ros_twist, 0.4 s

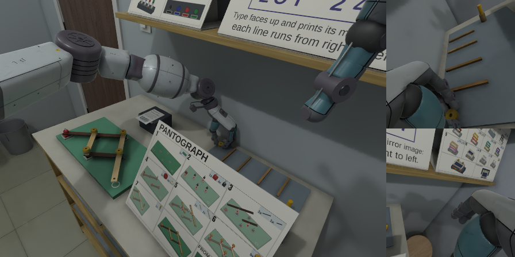R 590 -99 522, 0 -1 -100, 87 -50 0, 119, tips 21 -14 152, 30 130 154, 6 130 155. L 865 373 30, 0 0 -100, -57 82 0, 17, tips 22 -38 153, 34 -74 155, 9 -77 154. Base. Camera 334 -136 609, 48 66 -58, 83 -56 6

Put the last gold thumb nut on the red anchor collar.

right_twist: {linear: {x: 0.000, y: 0.000, z: 0.000}, angular: {x: 0.00, y: 0.00, z: 0.00}}
right_gripper: {position: 0.119}
right_thumb: {thumb_x: 0.000, thumb_y: 0.000, thumb_z: 0.000}
right_index: {index_x: 0.000, index_y: 0.000, index_z: 0.000}
right_middle: {middle_x: 0.000, middle_y: 0.000, middle_z: 0.000}
left_twist: {linear: {x: -0.069, y: 0.037, z: 0.072}, angular: {x: 0.00, y: 0.00, z: 0.23}}
left_gripper: {position: 0.003}
left_thumb: {thumb_x: 0.000, thumb_y: 0.000, thumb_z: 0.000}
left_index: {index_x: 0.000, index_y: 0.000, index_z: 0.000}
left_middle: {middle_x: 0.000, middle_y: 0.000, middle_z: 0.000}
cmd_vel: {linear: {x: 0.000, y: 0.000}, angular: {z: 0.000}}
